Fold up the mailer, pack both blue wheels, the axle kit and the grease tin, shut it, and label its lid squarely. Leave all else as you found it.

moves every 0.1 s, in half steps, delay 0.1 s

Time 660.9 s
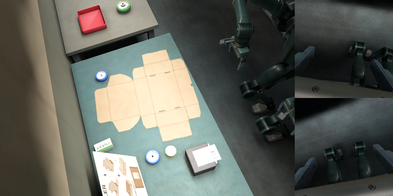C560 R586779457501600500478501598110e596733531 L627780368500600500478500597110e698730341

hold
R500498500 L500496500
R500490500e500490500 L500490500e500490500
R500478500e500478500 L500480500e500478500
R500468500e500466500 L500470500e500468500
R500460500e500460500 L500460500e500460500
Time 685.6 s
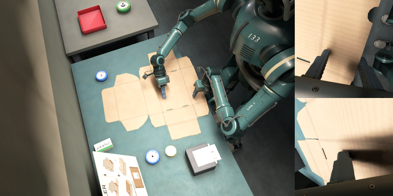C560 R491821428512575435485566573000e530767523 L540822430476597495595525520056e566767358

L483472495502500490500
L481472495503498486500
L483480495
L486492497501500498500
L488498497
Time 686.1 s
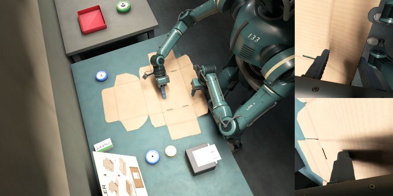C560 R491821428512575435485566573000e530767523 L539816429485599497597515521056e563764357

hold
L488498497
L480486496501500498500
L472474493500500494500
L464468492500500494500
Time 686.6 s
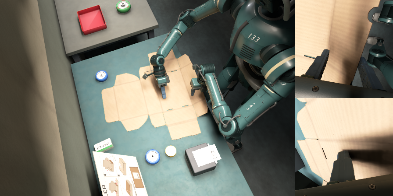C560 R491821428512575435485566573000e530767523 L538814429488599498597513520056e563763357

L459470490502498494500
L454474491501498496500
L451478489501500498500
L448484490
L444488489499500504500
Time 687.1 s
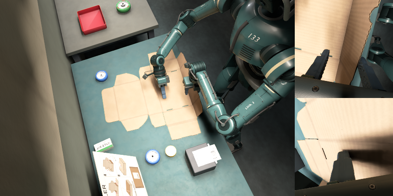C560 R491821428512575435485566573000e530767523 L529807427493600499598507521056e558759357

L445494487499500508500
L447500488498500510500
L449510488498500510500
L451518489498500510500
R505534504 L457526489498500510500
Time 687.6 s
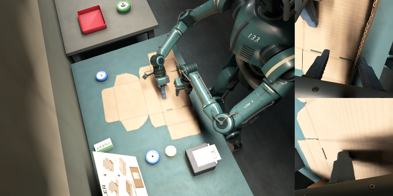C560 R491821428512575435485566573000e530767523 L516806424487599497597513521055e555756358

R505532504 L464530492
R505530504 L472534493499500504500
L484532496
R505528504 L512522503501500496500
L536516508501500492500
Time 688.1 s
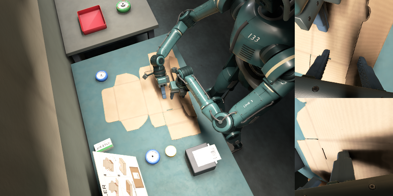C560 R491821428512575435485566574000e530767523 L510812423483599497596517521055e555756359

L544514509502500490500
L544516509503500488500
L538526508504500484500
L526536506505500483500
L514540503503500486500
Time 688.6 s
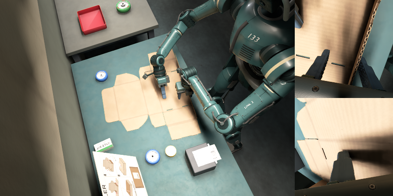C560 R491821428512575435485566574000e530767523 L521816425495600499598505521055e558760359

L506540502502500490500
L502534501
L498528499
L498518499
L498518499
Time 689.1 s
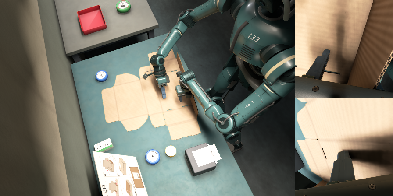C560 R491821428511575435485566574000e530767523 L523823426500600500598500521055e559762361

hold
hold
R505504504
R505480510
R506460545510498502500
